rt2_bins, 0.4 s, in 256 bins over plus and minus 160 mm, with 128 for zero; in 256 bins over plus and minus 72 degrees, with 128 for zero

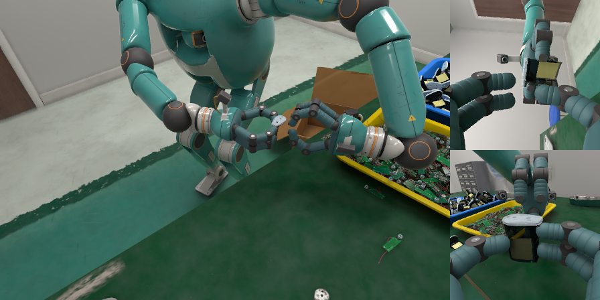R 410 438 127, -27 96 -2, 96 27 -1, 25, tips 0 -23 129, 12 19 131, -12 19 131. L 411 462 146, 16 -99 4, -1 -4 -100, 18, tips 0 18 129, 12 -17 131, -12 -17 131. Camera 889 628 545, -60 -42 -68, -51 86 -8

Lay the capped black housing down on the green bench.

0 128 128 128 128 128 128 234 128 128 128 128 128 128 128 128 128 127 126 128 128 128 128 216 128 128 128 128 128 128 128 128 128
